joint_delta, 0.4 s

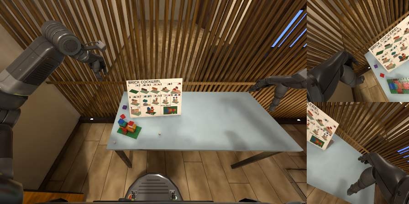R joints 32 103 -23 111 -87 59 -162, 395 -469 393, 0 0 -100, 100 0 0, 96, tips 15 -12 123, 21 106 124, 4 106 125, -13 107 122, -28 104 102. L joints 82 50 -55 101 62 -91 40, 535 257 417, 1 1 -100, -100 2 -1, 25, tips 15 -19 124, 15 -75 125, 7 -44 74, -10 -40 66, -22 -39 59. Torso joints 333. Base. Head 0 46. Camera 79 -1 705, 68 0 -73, 0 -100 0

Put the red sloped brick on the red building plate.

R500500501500500501500500 L389530496487515653363501t500501500i500500500m500500500r500500500l500500499 B500500500 E500500
